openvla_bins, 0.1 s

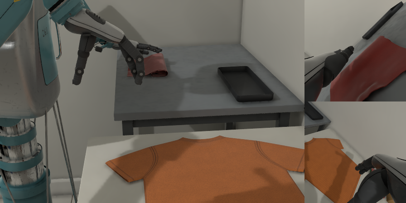R -87 -46 785, 3 92 38, 100 -5 6, 96, tips 15 -12 123, 21 106 124, 4 106 125. L -56 -150 1668, 41 83 37, -91 39 12, 30, tips 56 -104 74, 27 -143 96, 4 -154 102. Base. Camera 1330, -3 -92 -38

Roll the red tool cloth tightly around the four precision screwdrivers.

128 128 128 128 128 128 255 128 128 128 128 128 128 128 128 128 128 136 131 129 130 126 79 128 128 128 128 128 128 128 128 128 128 128 128
